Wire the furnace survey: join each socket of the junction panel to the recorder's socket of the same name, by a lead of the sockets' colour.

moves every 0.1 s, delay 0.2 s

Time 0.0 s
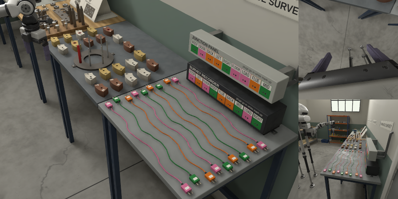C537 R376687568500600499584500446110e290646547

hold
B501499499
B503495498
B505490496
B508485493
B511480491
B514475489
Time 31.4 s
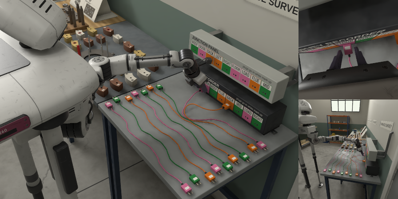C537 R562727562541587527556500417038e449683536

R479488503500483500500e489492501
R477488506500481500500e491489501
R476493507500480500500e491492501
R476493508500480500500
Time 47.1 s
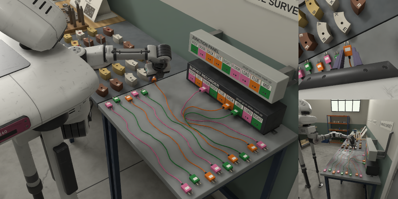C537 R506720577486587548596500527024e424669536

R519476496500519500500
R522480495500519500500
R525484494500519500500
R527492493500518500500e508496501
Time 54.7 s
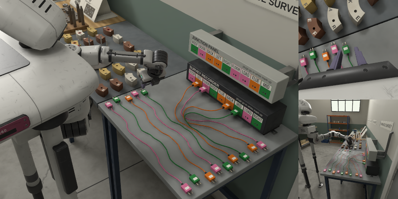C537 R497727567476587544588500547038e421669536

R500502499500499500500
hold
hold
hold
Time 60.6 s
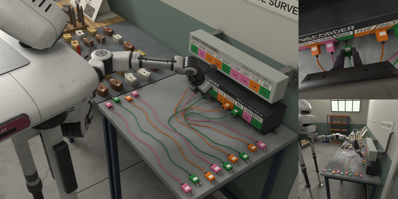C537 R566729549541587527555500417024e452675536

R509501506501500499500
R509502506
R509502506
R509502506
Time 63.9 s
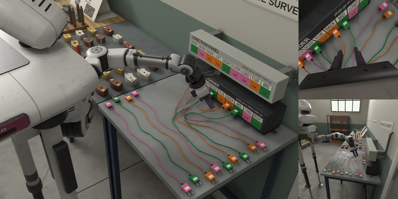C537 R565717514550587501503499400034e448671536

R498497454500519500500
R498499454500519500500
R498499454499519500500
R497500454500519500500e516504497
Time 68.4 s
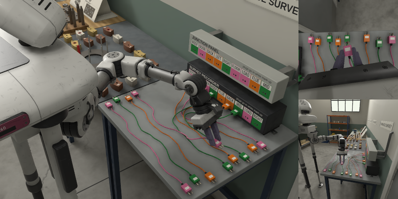C537 R560715464537587466433500426024e465675533

R494479555500482500500e470488505
R491491556500482500500e470495504
R489499557500482500500e470499503
R488504557500482500500e471500502
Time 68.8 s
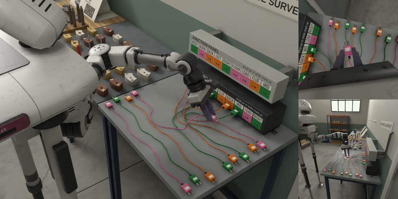C537 R558704486544587477455500411024e452669536

R487507557500482500500e472500501
R486508557500482500500e475501500
R486508558500481500500e475503500
R486509557500481500500e480501499
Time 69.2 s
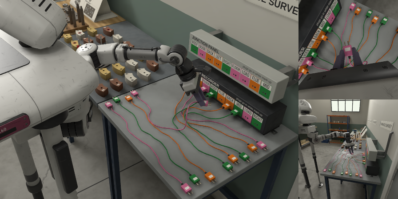C537 R553706510549587489480499402024e439669537

R486510557500482500500
R486513556501482501500
R487515556501482501500e489503499
R487517555501482500500e491503499
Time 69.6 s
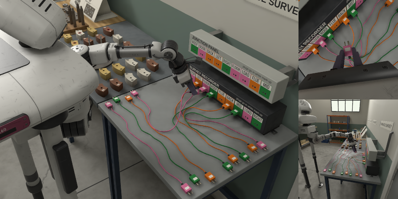C537 R548710535550587503507499400024e430670537

R488519554500482500500e496507500
R488522553500482500500e498508500
R489524552500482500500
R493525550501483500500
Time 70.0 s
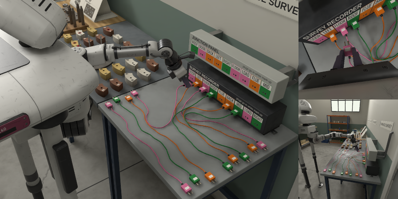C537 R543718558547587515533499406024e426672537

R498523545501485500500
R504516531500490500500
R509507518e515500501
R509501507
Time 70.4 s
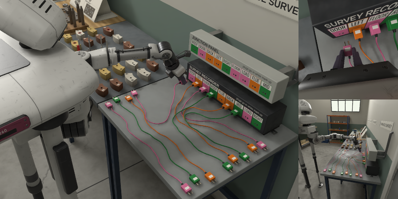C537 R541728578542587526554499416024e429677537

hold
hold
hold
R500500500
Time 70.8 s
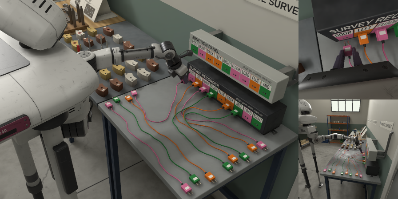C537 R544729581541587527555499417024e434677537

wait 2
R502500501
R504499503
R506499505
R507500505
R508501506501500500500
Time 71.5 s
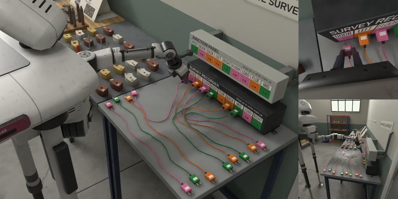C537 R545729582541587527555499417024e435677537

R509501506501500499500
R510501507
R509502506501500499500
R509502506
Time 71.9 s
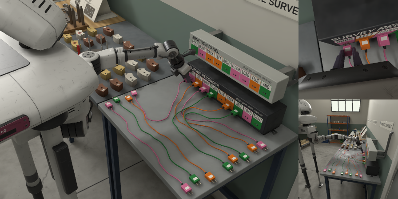C537 R548729584542587527555499417024e439678537

R508502506501500498500
R507503505
R506502505
R503501502501500499500
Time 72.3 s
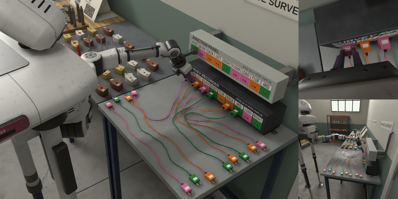C537 R549729585541587527555499417024e441678537

R499500500501500500500
R498500499500500500500
hold
hold
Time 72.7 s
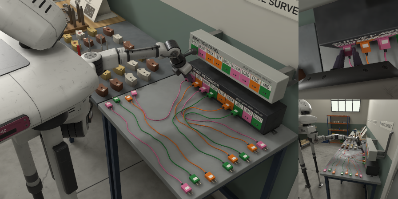C537 R549729585541587527555500417024e440678537

R499500499500500500514
hold
hold
hold
hold
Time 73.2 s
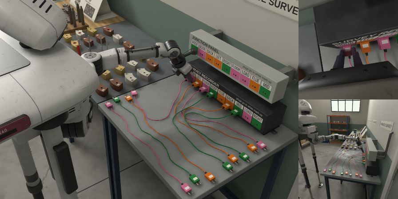C537 R549729585542587527555500417024e440678537

hold
hold
hold
R496493498
R492487495500499500496e489489500
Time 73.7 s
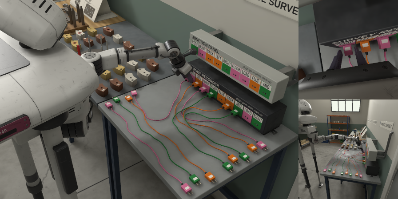C537 R549729585541587527555500417038e440678537

R482482492500493500500
R473481489500487500495
R466485488500482500500
R463489488500481500500e473485497
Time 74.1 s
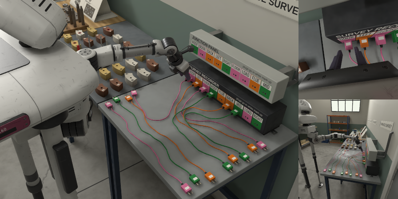C537 R542722582539587531563500423038e432673537

R462492488500480500500e471485495
R461493488500480500500e473486494
R460496488499480500500
R460496488499480500500
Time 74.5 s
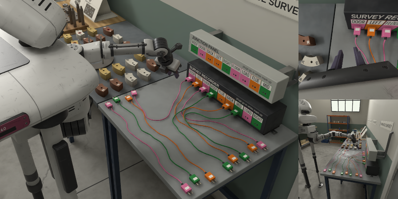C537 R528719577530586541581500441033e423668536

R460498488500480500500
R460500487500481501500e477491492
R460501487500481501500e479492492
R459503488499480500500e480495492
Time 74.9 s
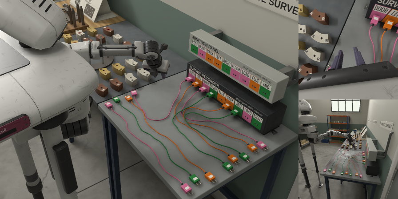C537 R510717573517586547594500467033e412666533

R460508489499480500500e480498492
R462514489500480500500
R467520490500481500500
R473523492500482500500
